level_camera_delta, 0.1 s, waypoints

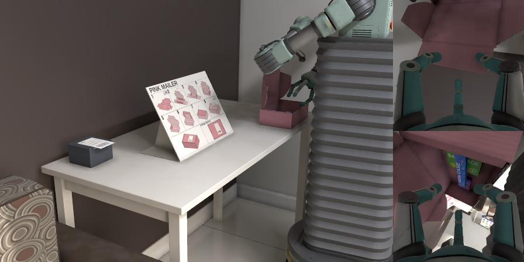R 475 502 2137, -66 70 -29, 51 12 -85, 71, tips 0 -44 147, 36 21 146, -38 22 147. L 364 319 2106, -39 70 60, -27 53 -80, 73, tips 0 45 147, 38 -22 146, -38 -22 146. Base. Camera 1373, 0 30 95, 100 0 0

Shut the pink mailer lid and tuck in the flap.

R500504501500501500502t500500500i503501500m500500500 L485534507504500507501t500500500i500500500m500500500 B500500500
